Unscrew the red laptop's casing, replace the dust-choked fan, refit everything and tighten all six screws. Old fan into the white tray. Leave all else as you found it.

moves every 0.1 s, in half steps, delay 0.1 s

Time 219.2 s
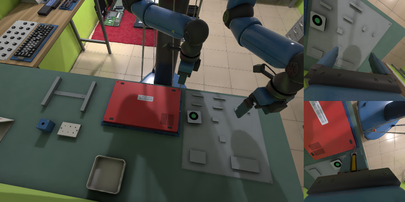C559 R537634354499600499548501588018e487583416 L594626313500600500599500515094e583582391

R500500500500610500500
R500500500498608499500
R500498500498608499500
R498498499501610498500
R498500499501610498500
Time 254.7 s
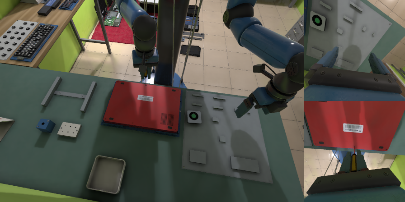C559 R498634360500600499400500491018e472586435 L594626313500600500599500515094e583582391

R500498500500586500500
R502500501500606500500
R502500501500608500500
R500500500500608500500
R500500500500610500500
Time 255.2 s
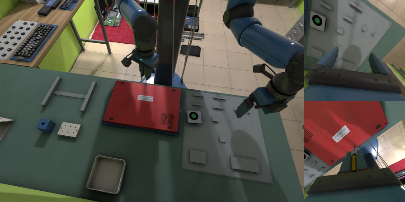C559 R498634360500600500434500575018e472586435 L595626313500600500599500515094e583582391

R500498500500610500500
R500498500500610500500
R500500500500608500500
R500500500500608500500
R500500500500610500500
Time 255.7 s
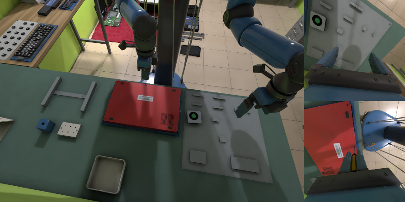C559 R498634360500600500531500595018e472586435 L594626313500600500599500515094e583582391

R500500500500610500500
R500500500500608500500
R498498499500608500500
R498498499500608500500
R500500500498610499500
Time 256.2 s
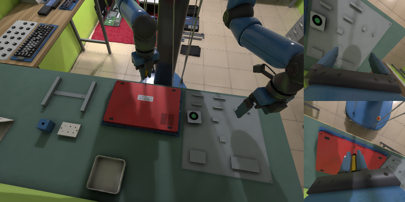C559 R498634360500600500598500521018e472586435 L594626313500600500599500515094e583582391

R500500500498610499500
R500500500500610500500
R500498500500608500500
R499498502500608500500
R499500502500610500500
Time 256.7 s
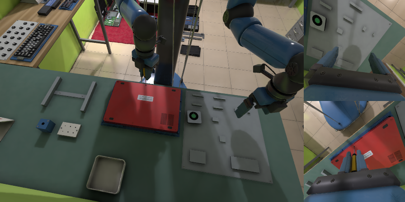C559 R498634360500600500574500433018e472586435 L594626313500600500599500515094e583582391

R499500502500610500500
R500500500498608499500
R500500500498608499500
R499500502500610500500
R499500502500610500500
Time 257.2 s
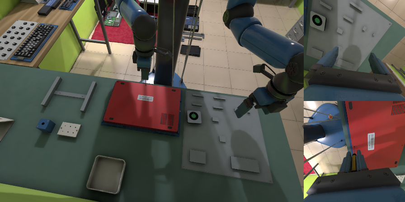C559 R498634360500600500480500402018e472586435 L594626313500600500599500515094e583582391

R500500500500608500500
R502500501500602500500
R502504501500564500500
R500506500500514500500
R500504500500456500500
